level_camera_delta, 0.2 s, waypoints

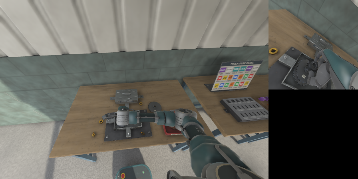R -101 651 323, -9 100 -1, -8 0 100, 19, tips 17 22 109, 17 68 107, 6 44 63, -10 42 56, -22 41 51. Base. Head -8 47. Camera 1568, 0 73 68, 100 0 0

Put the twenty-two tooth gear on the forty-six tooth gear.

R501509499497500500485t503525486i505477487m500500500r500500500l500500500 B500500500
